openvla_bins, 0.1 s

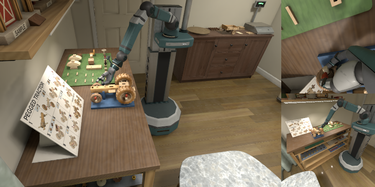R -286 -80 1152, -77 42 -49, 9 83 56, 3, tips 15 44 124, 21 87 126, 6 36 76. Base. Camera 1560, 4 -80 -59

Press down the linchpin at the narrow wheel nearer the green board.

128 128 128 128 128 128 0 127 125 130 128 128 128 128 128 128 128 128 128
